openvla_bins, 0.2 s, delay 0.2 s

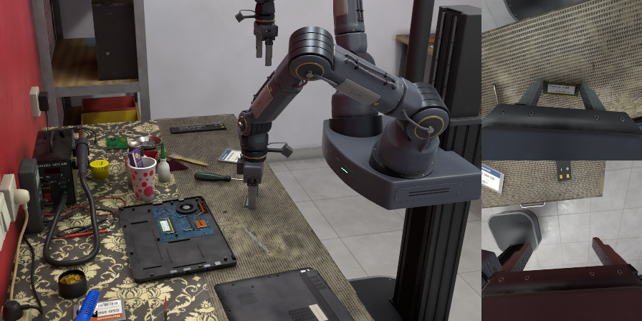R 80 -357 2006, -1 91 41, -23 -40 89, 110. L 35 104 1569, -1 91 41, -10 41 -91, 67. Base. Camera 747, 1 -91 -41

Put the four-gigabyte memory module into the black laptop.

128 128 128 128 128 128 255 122 106 113 129 117 122 147 128 128 128
